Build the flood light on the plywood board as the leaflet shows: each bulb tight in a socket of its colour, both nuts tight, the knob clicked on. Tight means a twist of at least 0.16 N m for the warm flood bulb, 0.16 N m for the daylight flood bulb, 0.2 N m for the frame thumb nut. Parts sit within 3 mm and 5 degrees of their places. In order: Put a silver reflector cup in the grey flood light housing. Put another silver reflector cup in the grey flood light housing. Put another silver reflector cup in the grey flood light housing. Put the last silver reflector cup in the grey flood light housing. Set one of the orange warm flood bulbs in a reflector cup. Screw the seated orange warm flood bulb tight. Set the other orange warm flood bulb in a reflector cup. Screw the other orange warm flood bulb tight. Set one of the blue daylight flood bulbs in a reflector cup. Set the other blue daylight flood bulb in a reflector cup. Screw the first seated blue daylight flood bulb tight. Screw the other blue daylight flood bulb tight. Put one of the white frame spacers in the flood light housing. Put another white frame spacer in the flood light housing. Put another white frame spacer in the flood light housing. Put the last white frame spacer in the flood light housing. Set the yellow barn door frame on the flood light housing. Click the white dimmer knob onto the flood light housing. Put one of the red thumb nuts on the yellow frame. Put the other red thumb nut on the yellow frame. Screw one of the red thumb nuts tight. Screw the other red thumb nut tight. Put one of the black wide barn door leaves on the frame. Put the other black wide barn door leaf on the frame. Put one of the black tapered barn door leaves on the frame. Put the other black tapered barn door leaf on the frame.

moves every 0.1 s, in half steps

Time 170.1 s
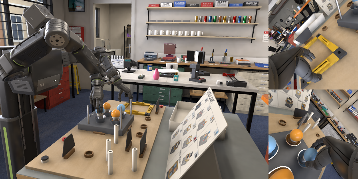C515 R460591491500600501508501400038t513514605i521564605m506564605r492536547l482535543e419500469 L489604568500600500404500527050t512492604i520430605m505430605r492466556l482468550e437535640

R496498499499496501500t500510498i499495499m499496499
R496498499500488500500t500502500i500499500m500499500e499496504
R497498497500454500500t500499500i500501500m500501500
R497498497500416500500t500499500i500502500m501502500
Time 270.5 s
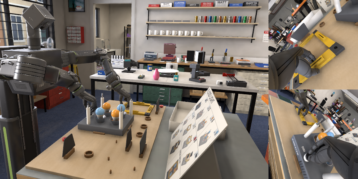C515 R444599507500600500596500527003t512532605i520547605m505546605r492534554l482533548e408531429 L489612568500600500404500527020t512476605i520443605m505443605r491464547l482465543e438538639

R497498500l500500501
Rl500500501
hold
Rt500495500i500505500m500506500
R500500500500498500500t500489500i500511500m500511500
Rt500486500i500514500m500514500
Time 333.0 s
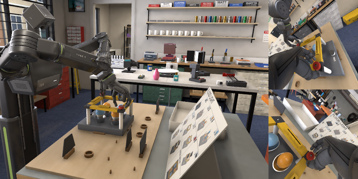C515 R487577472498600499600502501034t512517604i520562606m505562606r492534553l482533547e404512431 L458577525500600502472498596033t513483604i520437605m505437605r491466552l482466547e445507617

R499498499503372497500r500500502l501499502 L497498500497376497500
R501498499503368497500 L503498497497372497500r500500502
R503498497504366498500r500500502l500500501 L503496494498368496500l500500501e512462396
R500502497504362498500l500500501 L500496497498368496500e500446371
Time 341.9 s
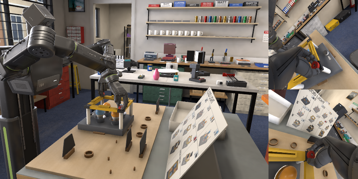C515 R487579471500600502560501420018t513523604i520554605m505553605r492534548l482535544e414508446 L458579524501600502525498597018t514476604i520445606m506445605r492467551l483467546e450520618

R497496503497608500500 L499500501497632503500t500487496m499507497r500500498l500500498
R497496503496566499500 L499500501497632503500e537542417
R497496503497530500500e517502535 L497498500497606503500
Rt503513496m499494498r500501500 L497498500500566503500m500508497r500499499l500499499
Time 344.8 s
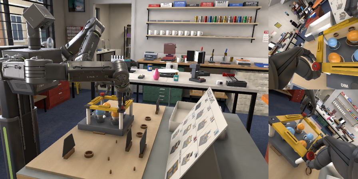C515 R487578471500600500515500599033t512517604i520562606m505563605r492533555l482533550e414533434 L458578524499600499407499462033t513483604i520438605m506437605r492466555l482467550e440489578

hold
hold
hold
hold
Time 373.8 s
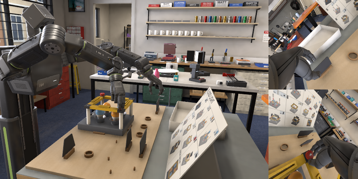C515 R487579471499600500526500403018t509523603i518557605m504549603r492536547l482535542e420506459 L534584548501600500409501541034t513484604i520437605m505437605r492466555l482467550e456525603

R503498503t502499500i500503500m500504500 L379472469500566500500
R503496503501482499500t503493500i501507500m501511501r500500502l500499503 L373472466500572503500e475490565
R501492501500464500500t504492501m501513502r500499503 L373474463500572503500e478494553
R500490500500446500500t504492501i502504500m502513502r500498506l501498505 L371476462500572503500e482498543
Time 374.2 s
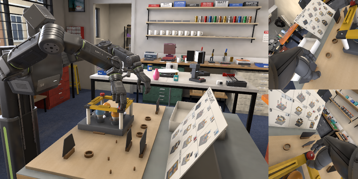C515 R487579472500600500534500406030t512518604i518563605m505559604r492536548l481535544e419505457 L517580543501600500428500569034t513484604i520437605m505437605r492466555l482467550e452523615

R496492499499436499500t501498501i501499500m501505502l500499502 L370474461500572503500
R494494497501432499500i501498500m500500501r500500503l501498503 L368472462499572501500
R494498500501430499500m500497500r500500503e470506442 L370474464500572503500
R497500500500442500500r500500502l501500503e475518444 L373476463500572503500
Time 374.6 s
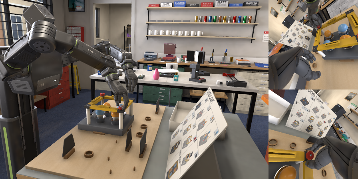C515 R487578472500600500566500425035t513516605i520562605m505563605r492534553l482532548e414503449 L496576536501600500461500592034t513484604i520437605m505437605r492466555l482467550e449523621

R499502499500458500500l500500501 L371476462500572503500
R499504499r500500501l500500501 L373476463500572503500
R497502497501490499500l500500501 L371476465500572503500e508502486
R497500500 L376486466500570503500e512504478
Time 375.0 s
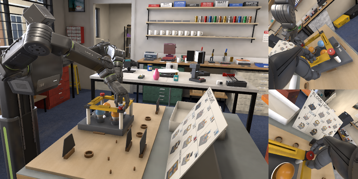C515 R487578472500600500579500439034t513516605i520562605m506562605r492534555l482532550e411505444 L473572529501600500506500600034t513484604i520437605m505437605r492466555l482467550e449524621

L383506467499566501500e515508473
L408526472499552501500
L443542482500532503500
L471542493
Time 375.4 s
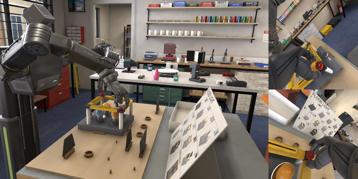C515 R487578472500600500579500439034t513516605i520562605m506562605r492534555l482533550e411505444 L460575524500600500531500595034t513484604i520437605m505437605r492466555l482467550e451526618

L489530498
L494516500
L497506500
hold
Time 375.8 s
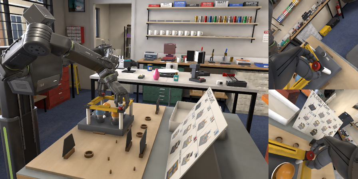C515 R487578472500600500579500439034t513516605i520562605m506562605r492534555l482533550e411505444 L458579524499600500533500594034t513484604i520437605m505437605r492466555l482467550e452528617

hold
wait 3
L496498502
L494496500
hold
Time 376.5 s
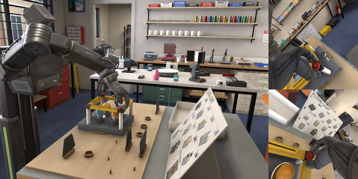C515 R487578472500600500579500439034t513516605i520562605m506562605r492534555l482533550e411505444 L458579524499600500533500594034t513484604i520437605m505437605r492466555l482467550e452528617

L497498500
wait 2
R499500501t500506500i500494500m500495500 L497500500499502499500t500495500i500505500m500505500
R500502503500502500500t500512500i500489500m500489500 L496500499t500490500i500511500m500511500
R500502503500504500500t500506499i500497500m500498500 L496500499500504500500t500489500i500511500m500511500
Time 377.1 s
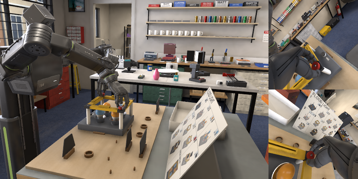C515 R487579472500600500579500438021t513523605i520556606m506556606r492534555l482533550e411506444 L458579524500600499534501594022t513479604i520444605m505444605r492466555l482467550e452528617

Rt501517495i499492498m499492497r500500498l500500498 L496500499500504500500t500497500i500501500m500502500
R497500500500504500500t503528488i498487495m499488494 L497500500500504500500t501486496i499505498m500506497r500500498l500500499
R499500499500504500500t505534483i498482493m499483492r500500497l501500498 L497500500500504500500t503472488i498512495m499512493l500500498
R499498499500506500500l501500498 L497498500500504500500t504465483i498517494m499516492r500500497l501500498
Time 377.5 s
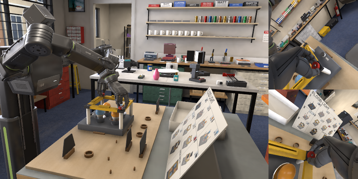C515 R487579472500600500577500437017t512526604i520554605m505556604r492534553l482533548e412506445 L458579524500600500536501593017t513476604i520446605m505445605r492466554l482467549e452528617

R499498499500508500500t505533483i498483493m499482492r500500498 L496498499500508500500t504467484i498516494m499516492l501500498
R499498499500524500500r500500498l500500498 L497498497500524500500t504467484i497518494m500518492r500500498l501499498
R499498499500544500500i497484494r500500498l500500498 L496498499501544499500r500500498
R499498499500560500500t505533483r500500498e531504546 L496498499501560499500i497517493r500500498l500500498e518516460
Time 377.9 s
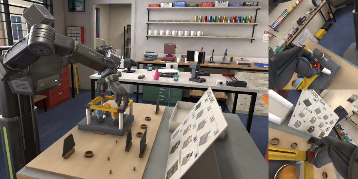C515 R487579472500600500566500425015t511526604i522553605m503554604r492534551l483533546e414506447 L458579524500600500550500586017t515476604i518447605m507446605r492466551l483466546e453530615

R499498499500566500500e533498558 L496498499500566500500t503466483r500500498l500500498
R498498496499568499500t508533483r500500498l500501498e532494565 L496498499500568500500t500472488i500513495m498513494r500500498
R497498497499564499500 L496498499500564500500t497476490i500512496m498511495r499500498l500500498e517506447
R496498496499550499500 L494498500500550500500t495473488i500514495m498513494r499500498l500499498e511492456
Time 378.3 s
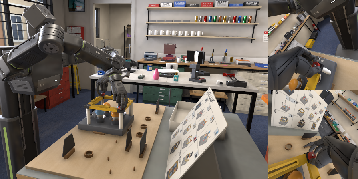C515 R488579472500600500539500408014t505526603i522551604m503555604r492534549l482533544e418505456 L458579524500600500576500565015t519474604i519446605m505447605r492466549l482466545e456532608

R494498497500534500500t515532483r499501499l500501499 L496498499500532500500t495470486i499516494m499514493r500499498
R493498496t516531484 Lt494468483i498518493m500515492
Lr500499499l500499499
Rt516530485m501483492r500501499l500501499 L496498499501502499500t493469483i497517493r500499499
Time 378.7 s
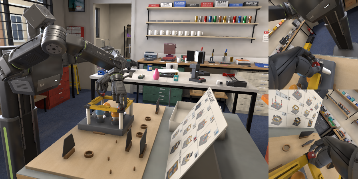C515 R488579472500600500526500403014t506527603i522551604m503555605r491535548l482534543e420506459 L458579524499600499584501554014t520473603i520446605m503448604r492465548l482465543e457531605

Lt492469484m501515492
Rt517530486m501484493r500501499
Rt516529486i495486494 Lt491469484m502516492r499499500
Rt509516495i497493497m501492497 Lt496484494i498507497m502509496
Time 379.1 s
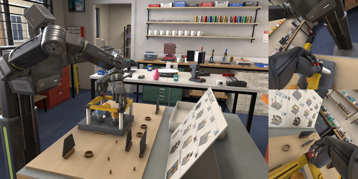C515 R488579472500600500526500403015t507526603i522552605m503555605r492536547l482535542e420506459 L458579525500600500584501554013t519473603i522448604m505446605r492464547l482465542e457530605

R494498495500500500500t499500500i500499500m500499500 Lt501500500i500499500m500501500r500501500
Rt499499500i501500500m500501500 L497496497500498500500t500501500i500498501m498500500r501501500
R493498496500498500500t500499500i500501500m499501500 L497498497500496500500t500501500i500497501m499499500
R494498497500496500500t500499500i500502500m499502500 L497498497t499501499i500497500m499498499
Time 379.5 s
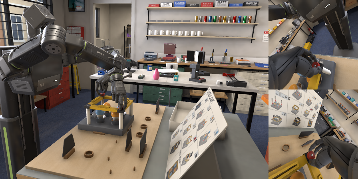C515 R488579472500600500526500403019t506524604i523553605m503556605r492536547l482535542e420506459 L458579524500600500584501555017t521476604i522445605m503446605r492465547l482465542e457530605

Rt500498500i499502500m500503500 L497498497500496500500t499502499i500497499m499497499
R496498499500488500500t503492500i500506500m501506500r500500501l500499501 L497498497500488500500t496507500i499495500m500494500r500501501l500502502
R497498500500472500500t505493500i499507500m502505500r500498505l500498505e491492489 L499498499500472500500t493507501m502495501r499501505l500502504e494490519
R497498500500458500500t505496500i498506500m502502500r500499504l500499503 L497500500501458499500t491507501r499501504l500501503
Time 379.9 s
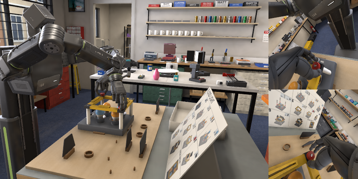C515 R487579472500600500536500407032t510517604i522560605m504562605r492534550l482534545e419505458 L458579524500600500578501563029t516482604i521440605m504440605r492466550l482467545e456530606

R497498500500450500500i497502500l501499505 L496498502500450500500t494502500i499498500l500501505
R497498500500454500500i498500500r500499503 L496498502500454500500t498500500m501499500r500499503
R497498500500464500500t501500500l501499503 L497498500500464500500r500499503
R499500499500478500500r500499503 L499498499500478500500
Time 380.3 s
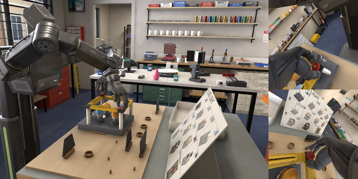C515 R487579472500600500557500418032t512517604i520561605m505561605r492533553l482533549e416504453 L458579524500600500560500580032t512483604i520439605m505439605r492465553l482467549e454528611

Rl500500501 Lt500499500r500500502l501500501
Rl500500501
Rr500500501 L497500500
Rr500501501 Lr500501501
hold
Rt501501500i500498500m500498500 Lt500498500i500502500m500502500
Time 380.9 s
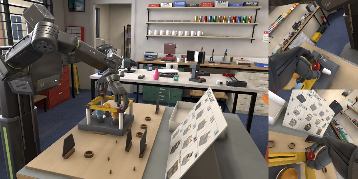C515 R487579472500600500560500420032t512517604i520561605m505561605r492534555l482533550e415504452 L458579524500600500558500582031t512483604i520439605m505439605r492466555l482467550e454528612

Rt501504500i500496500m500496500 L499500501t500496500i500504500m500505500
R497500500500502500500i500496500 L497500503500502500500t500496500i500504500
R497500500500504500500i500496500m500496500 Lt500496500i500504500m500505500
Rt500502500i500496500m500496500 L499500501500504500500t500497500i500504500m500505500
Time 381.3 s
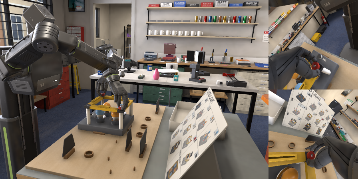C515 R487579472500600500559500419024t513521604i520557605m505557605r492534555l482533550e415504452 L458579524500600500558500581022t512479604i520443605m505444605r492466555l482467550e454528612

R497498500500504500500t500502500i500496500m500496500 L497500500500504500500t500497500i500504500m500505500
R497498500501504499500t500503501i500501500m500501500 L497500500500504500500t500502500i500504500m501500500
R497498500501504499500i500501500 L497500500500504500500i500504500
R497498500500504500500t500503499i499497499m500497499 L499500501500504500500t500499500i500501500m500501499
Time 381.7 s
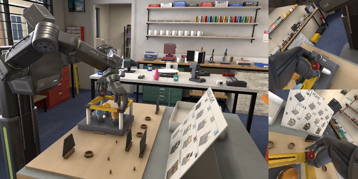C515 R487579472500600500557500418022t513522605i520557605m505557605r492534555l482533550e415504452 L458579524499600500560500580022t512480604i520447605m506445606r492466555l482467550e454528612

R497498500500504500500t501514496i499490498m500491497r500500498l500500498 L499500501500504500500t501488498i499504499m499507498r500500499
R499500499500504500500t502524491i498485496m500486495 L500500500500504500500t502479494i498508497m499511496r500500497l500500498
R497498500500504500500t503526489i498485495m500487494r500500497l501500498 Lt502482494
R497498500t503527489i497485495m500486495l501500498 L497498500t501481493i498510496m500511495l501500498
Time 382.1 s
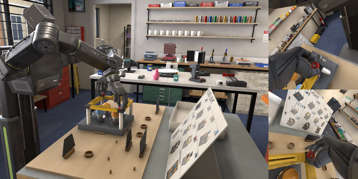C515 R487579472500600500555500417018t513524604i521554605m505554605r492534553l482533548e416504453 L458579524499600500562501578017t513476604i520447605m505446605r492466553l482467548e454529612

Rr500500498 Lt501479492i498511496m500513495r500500498l501499498
Rm499486494r500500498l500500498 Lt501476491i498513495m500514494r500500498
Rr500500498l500500498 Li499512496r500500498l500500498
Lr500500498l500500498
R497498500500508500500r500500498l500501498 L497498500501510499500r500500498
R497498500500524500500 L497498500501524499500t501473489i497513495m498515493r500500498l500500498e506500481
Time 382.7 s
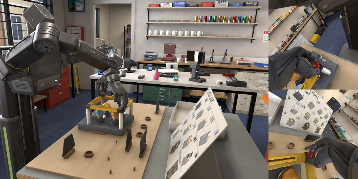C515 R488579472500600500554500416017t512524604i520554605m504553605r492534550l482533545e416504453 L458579524499600500563500578017t514476604i521448605m506446605r492466550l482467545e454529611

R497498500500532500500 L497498500500532500500r500499498l500499498
R497498500500530500500r500501498l500501499 L497498500500530500500
R497498500500522500500 L497498500500522500500
Rt507527489l500501499
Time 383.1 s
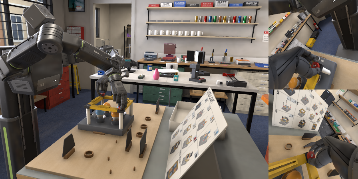C515 R488579472500600500540500408017t510524604i520554605m504554605r492535548l482534544e418505456 L458579524500600500574500567016t516476604i519447605m504447605r492466548l482466543e456529608

Lt498474489r500499499l500499500
Rr499501499
Lt496473489m501513494
hold
Rt509527489r500501500 Lt497480493i499510497m500510496r500499500
L499498499t498493498i500504499m499504499r500499500
L499498499500498500500t500501500i500499500m499500500r500501500
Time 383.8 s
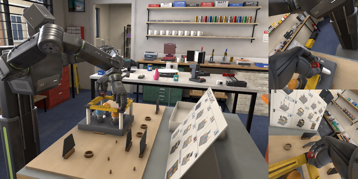C515 R488579472500600500538500408017t510524604i520554605m504553605r491536547l482535543e418505456 L458579524500600500576500565017t516477604i519447605m504447605r492464547l482465543e456529607

Li500499500m500499500r500501500
L500498500499496499500t500501500i500498500m500498500
L500498500499496499500t499501500i500498500m500497500
L499498499500494500500t499505500i500494500m500493500r500500501l500501501
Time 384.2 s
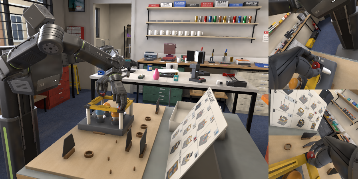C515 R488579472500600500538500408017t510524604i520554605m504553605r491536547l482535543e418505456 L458579524500600500575500567022t517479604i520444605m504445606r492465547l482465543e456529608

L497498500500480500500t497506500i500494500l500500502
Rt510527488i498484494 L497500500500466500500t497504500m501495500r500501505l500502504
L499500501500454500500t497501500r500501504l500501503e488488530
R497498500 L499498501500450500500l501502503
